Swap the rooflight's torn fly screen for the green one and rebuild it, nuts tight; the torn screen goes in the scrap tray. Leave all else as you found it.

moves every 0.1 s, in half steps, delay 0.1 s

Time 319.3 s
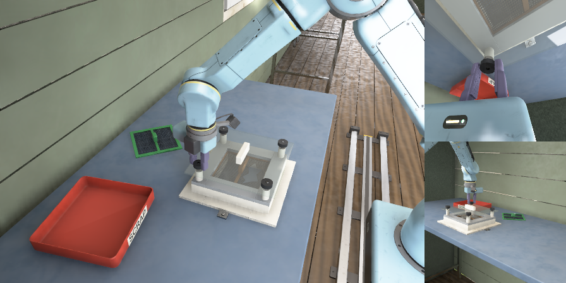C536 R493627395500600501583501445025e559526392

R501496511499392498500
R499496510499394498500
R499496510499404498500
R499502507498442501500
hold
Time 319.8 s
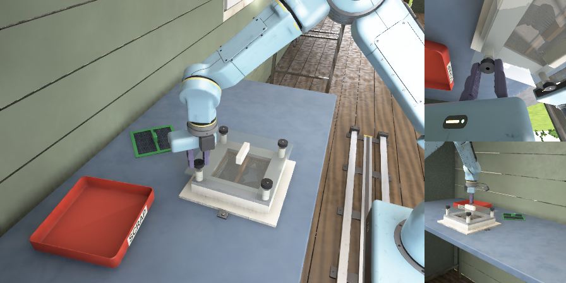C536 R494626398500600501592500539025e561530401

R500500500500498500500
hold
hold
R500476500
R499452498500504500500
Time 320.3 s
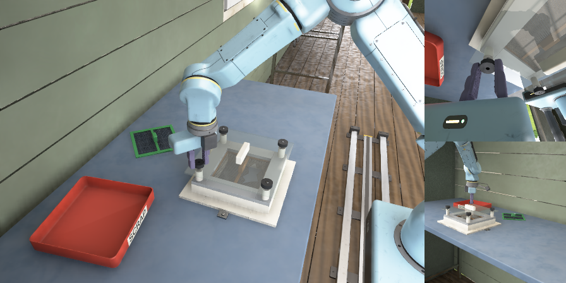C536 R494626398500600500588500547025e562530401

R496440489500524500500
R490448478500548500500
R485466465500572500500e492482465
R483488459500588500500
R480500456500594500500
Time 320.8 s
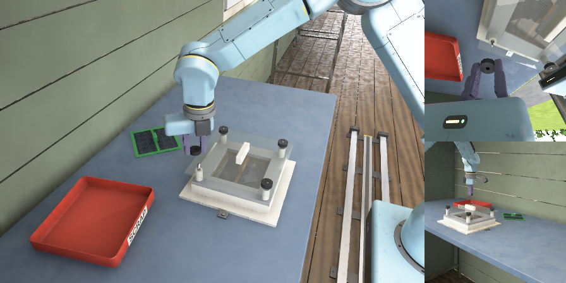C536 R492614394500600500599500515025e564524395

R481500454502598499500
R482500455502598499500
R482500455500600500500
R480502456500598500500
R480500456500598500500
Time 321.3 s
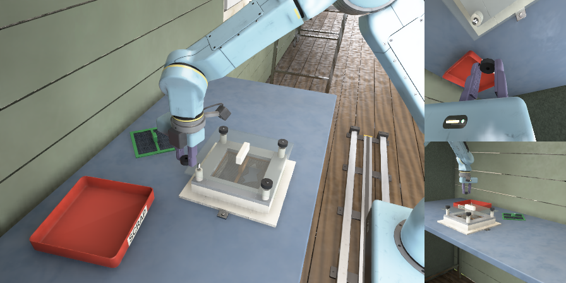C536 R487614382500600500572500431025e558522382

R481506454502600499500
R482518455502598499500
R481534458500592500500
R486564467500576500500
R491592475500556500500
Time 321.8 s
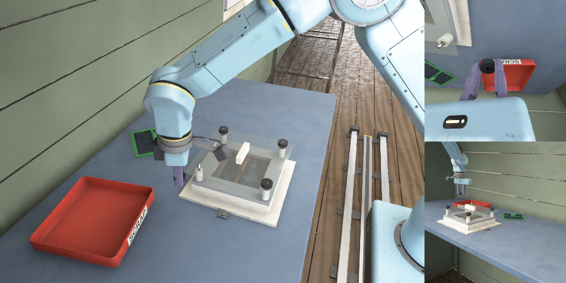C536 R482618370500600500490500401025e551523369

R493604488500532500500
R498598497500512500500e457548509
R500578500
R500554500
R502534499
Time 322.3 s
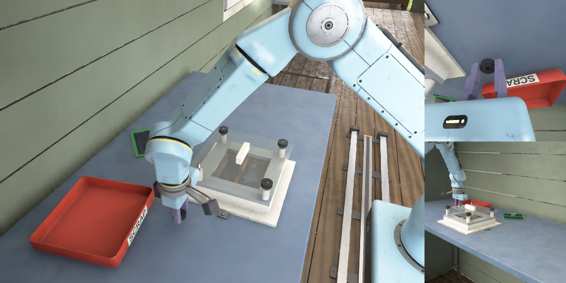C536 R480643366500600500463500407025e539535368

R500522500
R500510500
hold
hold
R500502500500500500510
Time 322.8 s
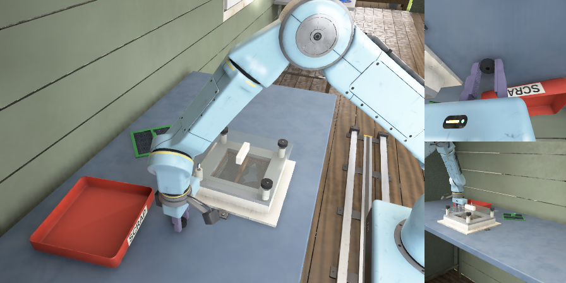C536 R480648366500600500463500407025e537537368

hold
hold
R500500500
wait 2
R498486497
R496470493
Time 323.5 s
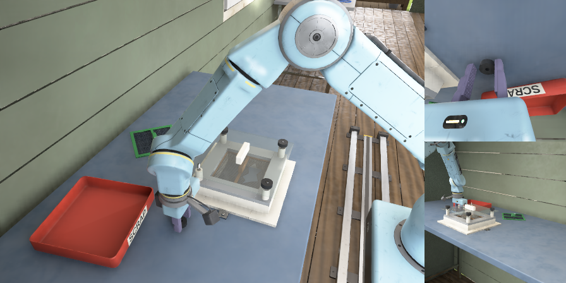C536 R480648366500600500463500407035e536538368

R498442492
R501418497500502500500
R506400503500510500500
R515396505500522500500
R535406513500552500500
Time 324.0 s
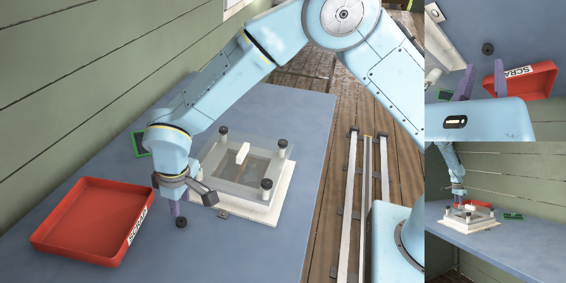C536 R480630366500600500460500408035e544528366

R553424520500580500500
R565456525499598498500
R570482527499608498500
R570496527500610500500
R573500527502612499500
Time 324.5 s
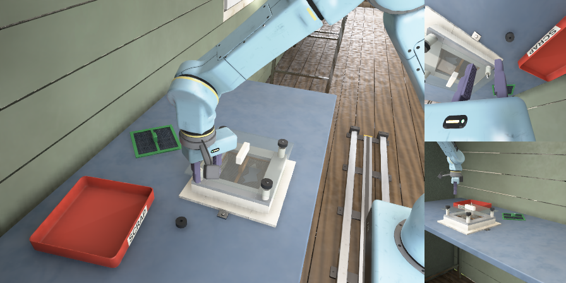C536 R494614371500600500409500460035e559514360

R571500528501612497500
R571500528499610498500
R571500528500608500500
R572500526500610500500
R569502525499608498500e535484492
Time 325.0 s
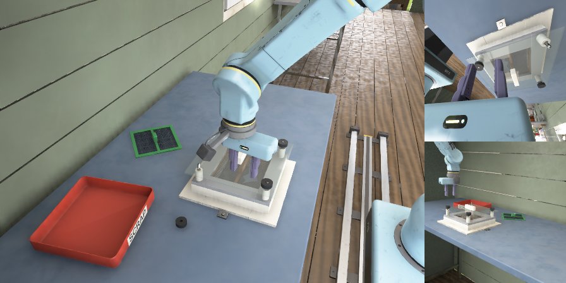C536 R514614379499600500419500559035e570508355

R566504527501602497500e529488498
R551524521502578499500e506498499
R534546511500554500500
R517556506500528500500
R505552502500508500500
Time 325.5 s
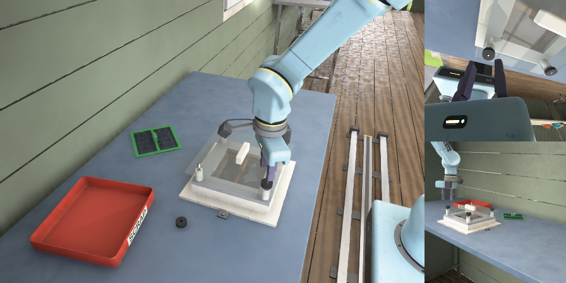C536 R529619385500600500488500599035e573506354

R500536496
R501522493500498500465
hold
R499502498500500500500
hold
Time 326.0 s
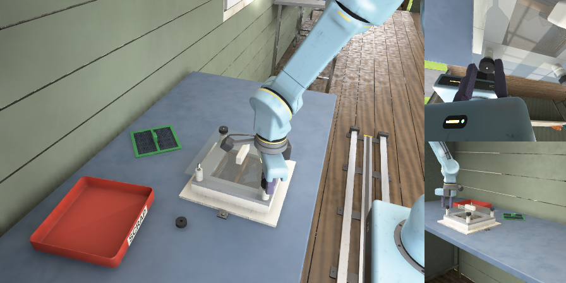C536 R530627384500600500491500600029e567509356

hold
hold
hold
hold
R495502498500452500500
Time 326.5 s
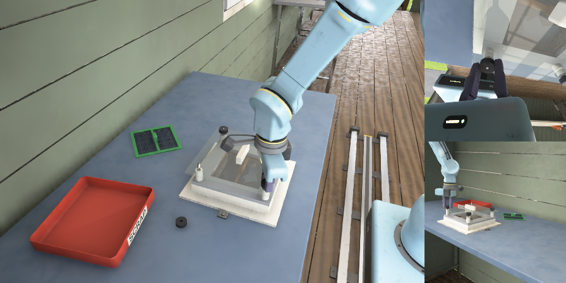C536 R530627384500600500491500600026e567509355

R489500497500402500500
R488500495500382500500
R489500493500382500500
R492500491498384501500
R494500490498386501500
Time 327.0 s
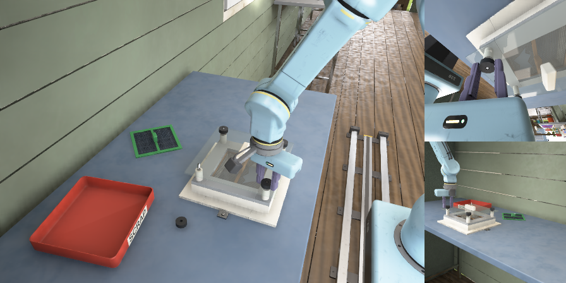C536 R528627383500600500416500555026e569509361

R497500490500384500500
R499500489500384500500e512500533
R501500490500384500500
R502500492500384500500
R505500493500386500500
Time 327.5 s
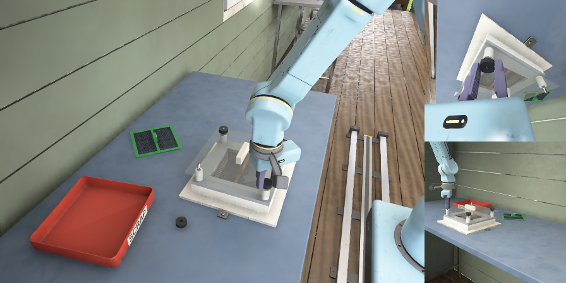C536 R527627379500600500412500452026e572509368

R506500494500384500500
R507500496500384500500
R508500498498384501500
R509500500498384501500
R508500502498382501500
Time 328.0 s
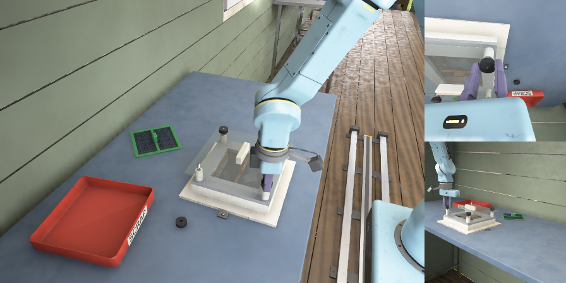C536 R530627378500600500502500400026e575509375

R507500505498384501500
R507500508498384501500
R505500509497384499500e519510546
R503500510499384498500e519514549
R501500511499386498500e516514548
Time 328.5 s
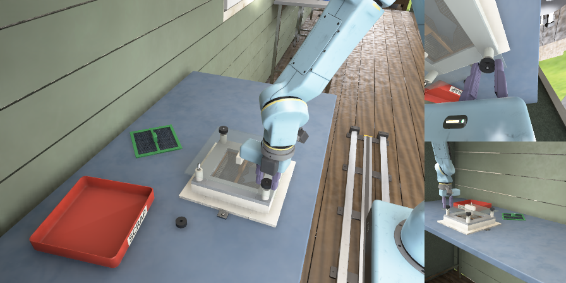C536 R533627379500600500590500456026e580510384

R500500512497388499500
R497500511497388499500
R497500511499394498500
R497500506500428500500
R498500501500470500500
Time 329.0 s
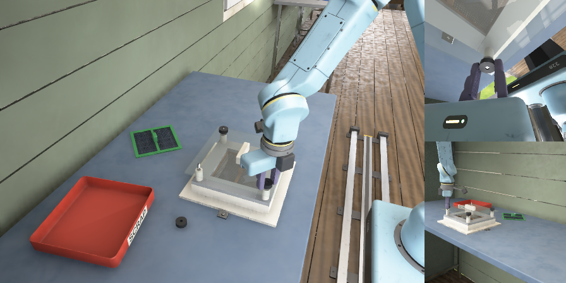C536 R533627382500600500585500553026e584514396

hold
hold
R502502503500502500510
R506502506500508500509
R507502501500546500500
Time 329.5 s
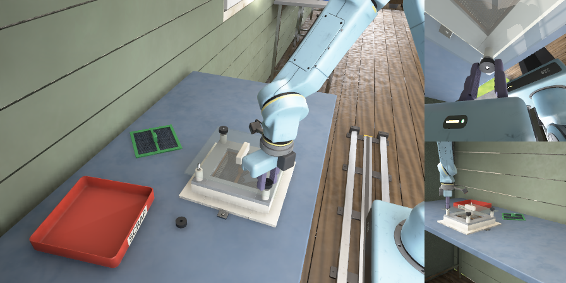C536 R533627383500600500582500557029e584515398

R506500490500586500500
R505498484500606500500
R502500483500610500500
R497500483500614500500
R493500483500612500500
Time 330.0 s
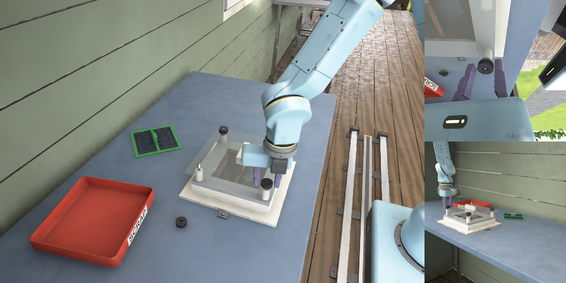C536 R534628380500600500597500476035e582511389

R490500487500614500500
R487500489502616499500
R484500493502618499500
R483500494500618500500
R483500498500618500500
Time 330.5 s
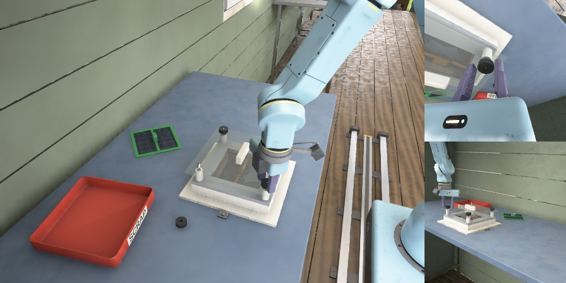C536 R531628377500600500524500403035e577509378

R485500502502618499500
R485500506502618499500e484502477
R486500508500616500500
R488500511500616500500
R490500515500616500500
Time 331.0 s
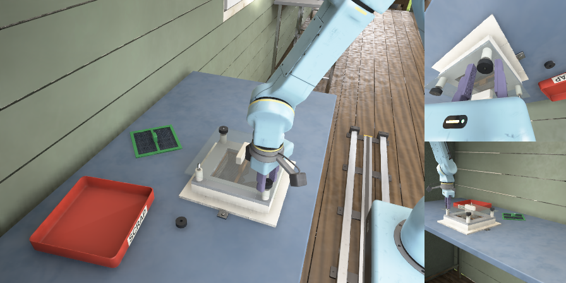C536 R527628378500600500423500436035e573509371

R495500516500616500500
R498500517500618500500
R502500515500618500500
R504500516500618500500
R511500515499618498500
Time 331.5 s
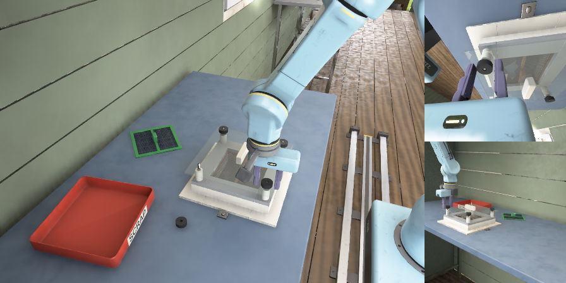C536 R526627383499600500408499540035e569509364

R511500512499616498465
R510500506500586500500
R507500496502538499500
R500500496501478502500
R493500495500422500500
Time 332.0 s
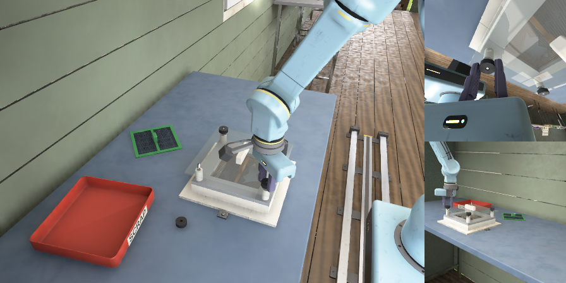C536 R529627384500600500456500590026e567509358

R491500492500388500500e512498533
R492500491500380500500
R494500490498378501500
R498500488498380501500
R500500488498382501500
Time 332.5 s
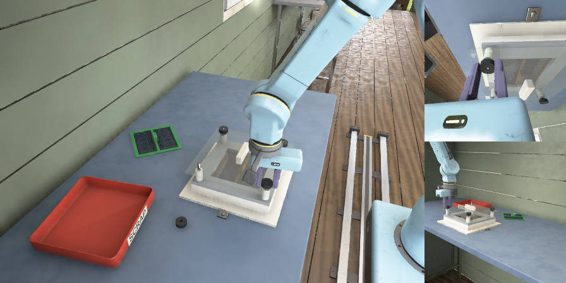C536 R527627381500600500400500509025e570509365

R503500489498380501500
R504500491499382503500
R507500492499382503500
R509500495498382501500
R510500497498382501500
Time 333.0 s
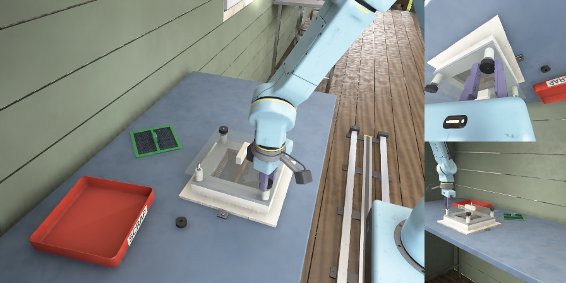C536 R529627378500600500448500415025e573509371

R509500500498382501500e519502538
R510500501498382501500e521504541
R510500506498380501500e521504541
R508500507498380501500
R508500509497382499500
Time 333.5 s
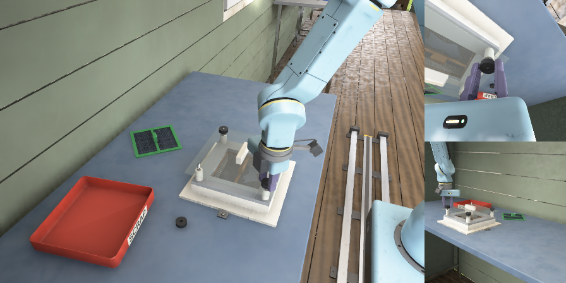C536 R532627378500600501553501415025e578509380

R504500511497386499500
R502500512497386499500
R500500512497388499500
R498500513497388499500
R495500512500390500500
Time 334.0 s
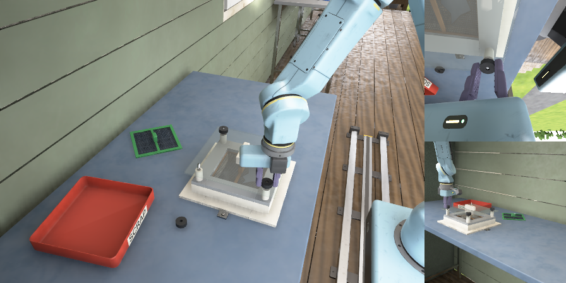C536 R533627381500600500600500506025e582512390

R497500511500404500510
R500500509500446500500
R506500506500498500500
R507500496500554500500
R506500487500592500500
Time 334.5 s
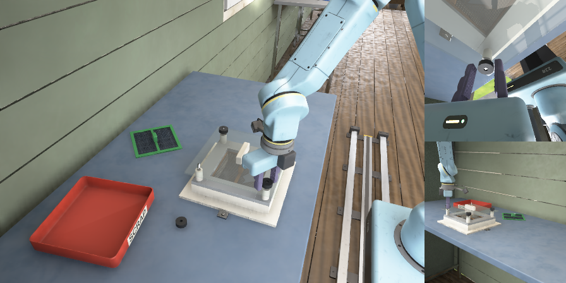C536 R533627383500600500587500550035e585514397

R504500482500608500500e488484463
R500500484500612500500
R496500484500612500500
R493500483500612500500
R490500487502614499500
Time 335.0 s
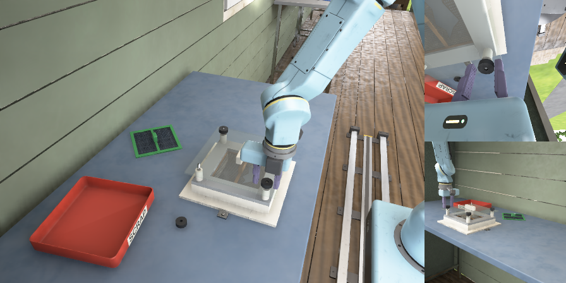C536 R534627379500600500588500453035e582510387

R487500489502618499500
R485500490500618500500
R484500495500616500500
R482500501502616499500
R483500503502618499500
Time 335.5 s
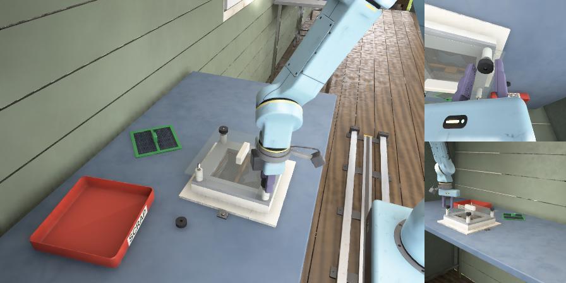C536 R530627377500600500498500400035e576509376

R485500506500618500500
R487500510500618500500
R488500511502618499500
R492500514502618499500e487502482
R495500516500618500500e489502485
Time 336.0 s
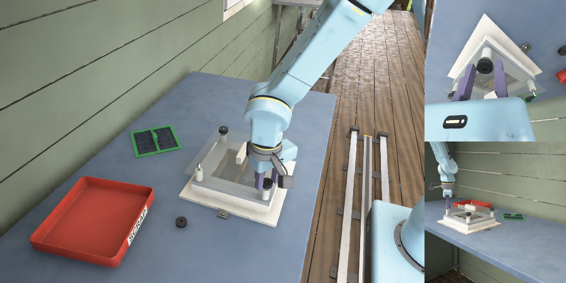C536 R526627379500600500410500457035e571509368

R499500519500618500500
R502500515500618500500
R506500515500616500500
R511500515500616500500
R513500511500614500465
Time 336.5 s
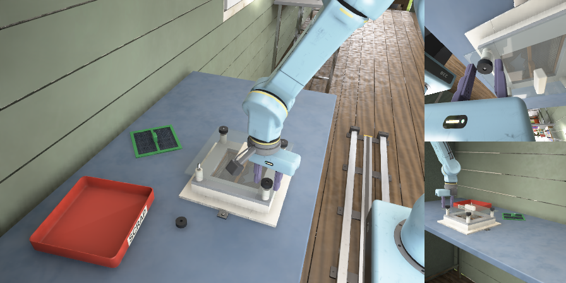C536 R527627384500600500422500562035e569509363

R511500503500578500500
R507500496500532500500
R502500496
hold
hold
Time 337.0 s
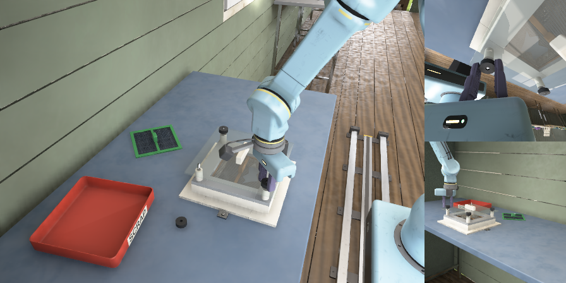C536 R529627384500600500459500591025e568509358

hold
hold
R495500496500450500500
R492500493500400500500
R491500492500382500500
R494500490500382500500
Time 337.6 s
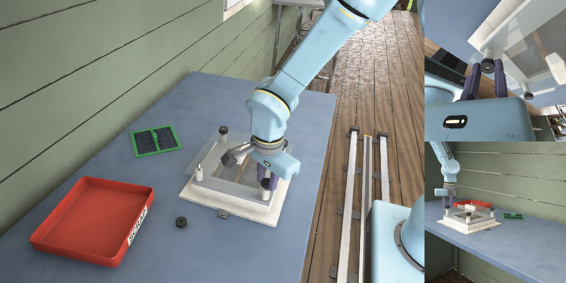C536 R528627383500600500428500570025e569509361

R496500489500384500500e515498531
R499500489500382500500
R501500490498382501500
R503500489498382501500
R507500492498382501500
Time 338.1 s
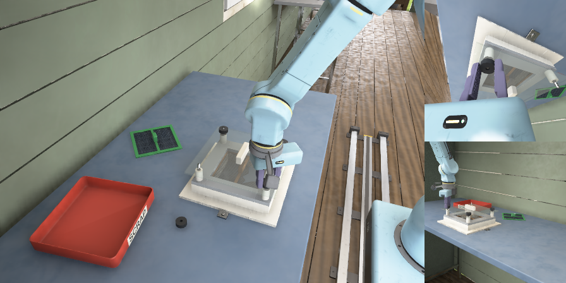C536 R527627380500600500406500467025e572509368

R508500493498382501500
R509500495498382501500
R510500497498382501500
R510500501498382501500
R511500503498382501500
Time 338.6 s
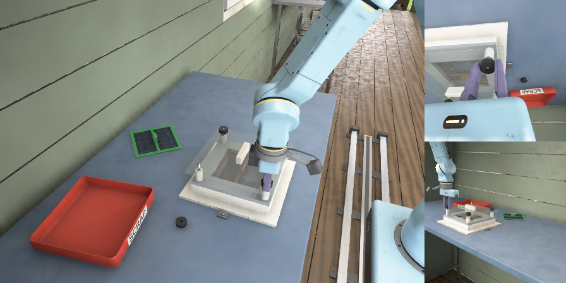C536 R530627378500600501487501401025e576509375

R510500506498382501500e519506542
R508500507498382501500
R506500510497384499500
R504500511497386499500
R502500512497388499500
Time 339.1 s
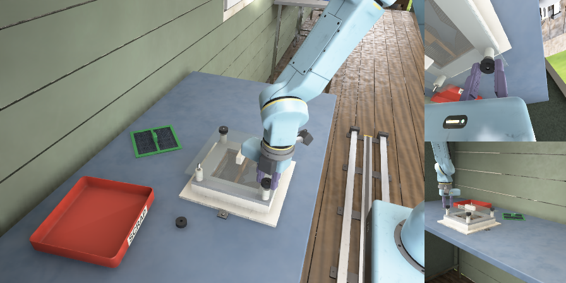C536 R533627379500600501583501444025e580510384

R500500512497388499500
R497500511497390499500
R495500512499392498510
R499500510499422498500
R504500507497466499500
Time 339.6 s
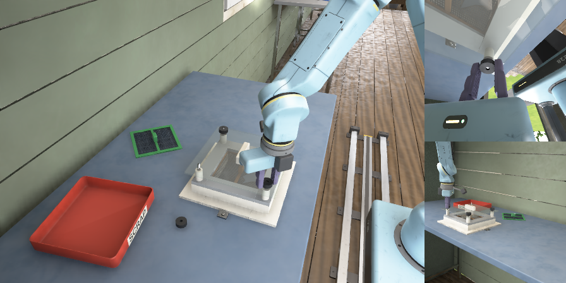C536 R533627382500600501590500544029e584513395

R506502499498520501500
R507502492500572500500
R505500485500600500500e489486465
R503500485500610500500e488486463
R500500484500612500500
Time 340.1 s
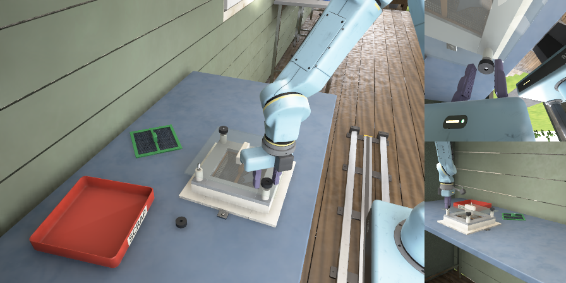C536 R534627382500600500599500516035e584512393

R495500482500612500500
R491498484502614499500
R489500488502616499500
R485500490500618500500
R484500493500616500500
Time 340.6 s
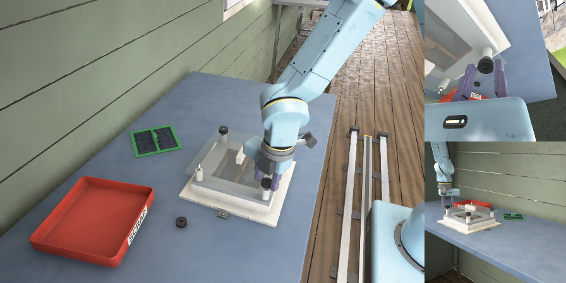C536 R532627378500600500561500421035e579509381

R483500498500616500500
R482500501502618499500
R484500504502618499500
R485500506500616500500
R488500511500618500500
